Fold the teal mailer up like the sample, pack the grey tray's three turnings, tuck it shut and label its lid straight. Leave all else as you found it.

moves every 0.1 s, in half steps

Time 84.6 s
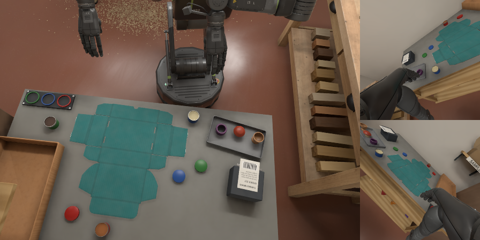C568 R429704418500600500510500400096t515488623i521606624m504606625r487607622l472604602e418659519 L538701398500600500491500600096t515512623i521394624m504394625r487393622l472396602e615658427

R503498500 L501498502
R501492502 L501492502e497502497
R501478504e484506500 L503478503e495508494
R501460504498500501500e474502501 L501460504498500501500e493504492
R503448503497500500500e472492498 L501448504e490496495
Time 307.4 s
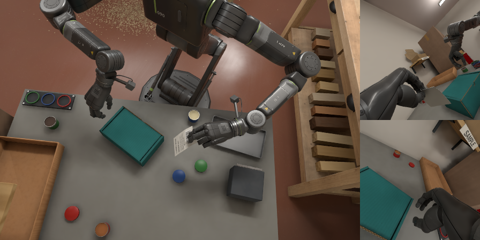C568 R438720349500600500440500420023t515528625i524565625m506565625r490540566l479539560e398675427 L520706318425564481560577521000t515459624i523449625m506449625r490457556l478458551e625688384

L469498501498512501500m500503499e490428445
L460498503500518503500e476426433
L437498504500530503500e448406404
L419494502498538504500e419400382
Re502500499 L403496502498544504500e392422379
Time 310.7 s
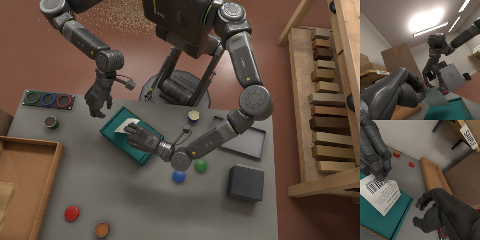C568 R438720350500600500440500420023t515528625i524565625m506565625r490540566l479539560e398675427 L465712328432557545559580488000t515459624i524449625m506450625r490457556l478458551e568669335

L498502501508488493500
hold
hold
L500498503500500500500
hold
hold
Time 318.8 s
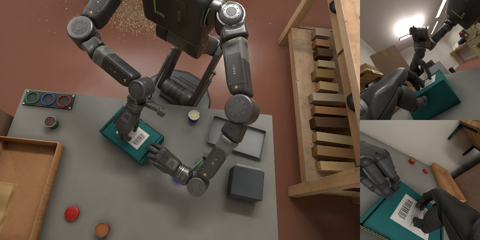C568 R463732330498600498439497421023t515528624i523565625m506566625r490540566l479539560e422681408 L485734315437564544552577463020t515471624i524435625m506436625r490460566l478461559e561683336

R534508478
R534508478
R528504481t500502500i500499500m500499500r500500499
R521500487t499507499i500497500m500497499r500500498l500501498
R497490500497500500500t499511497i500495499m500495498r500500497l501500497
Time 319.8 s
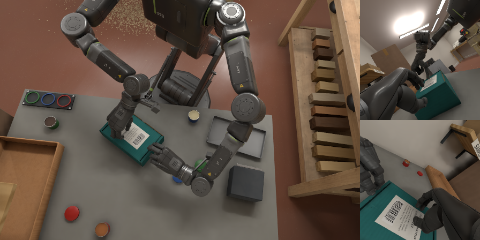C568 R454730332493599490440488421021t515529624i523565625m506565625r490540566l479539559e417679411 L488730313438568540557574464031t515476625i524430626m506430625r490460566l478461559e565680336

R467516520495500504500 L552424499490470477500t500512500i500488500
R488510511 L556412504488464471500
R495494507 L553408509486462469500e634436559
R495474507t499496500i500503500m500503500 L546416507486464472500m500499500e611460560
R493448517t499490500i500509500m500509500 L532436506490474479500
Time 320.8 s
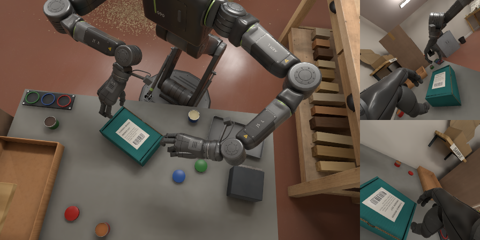C568 R449713351492599489440486421050t515514624i523580625m506580625r490540566l479539559e403672421 L504707312451586511584550482050t515486624i524421625m506421625r490460566l478461559e601660350

R485446593e460470540
R489450584e468474536
R492462560e480474526
R495478534e486476515
R498490515e498482504 L500498503
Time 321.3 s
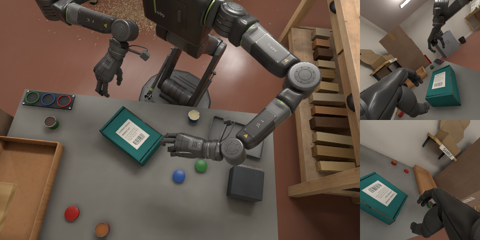C568 R446704366491599489440486421051t515514624i523580625m506580625r490540566l479539559e396665429 L504708312451586511584550481050t515486624i524421625m506421625r490460566l478461559e601660350

hold
R500498503
hold
hold
hold
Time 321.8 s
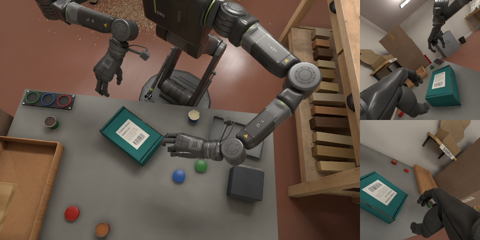C568 R446704366491599489440486421051t515514624i523580625m506580625r490540566l479539559e396664429 L504707312451586511584550481050t515486624i524421625m506421625r490460566l478461559e602660351

hold
hold
hold
hold
hold
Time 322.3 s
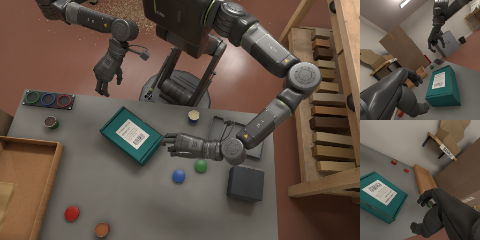C568 R446704366491599489440486421051t515514624i523580625m506580625r490540566l479539559e396664429 L504707312451586511584550481050t515486624i524421625m506421625r490460566l478461559e602660351

done
